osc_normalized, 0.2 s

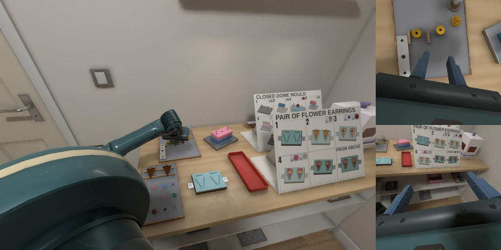R 299 -342 1127, 77 54 -34, 64 -67 38, 110. L 438 461 880, 43 34 -83, 63 -78 1, 36. Base. Head 44 31. Camera 94 63 1285, 62 60 -51, 70 -72 0

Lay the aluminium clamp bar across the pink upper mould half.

[0.000, 0.000, 0.000, 0.000, 0.000, 0.000, -1.00, -0.225, 0.096, -0.033, 0.005, 0.010, 0.223, 0.34, 0.000, 0.000, 0.000, 0.000, 0.000]
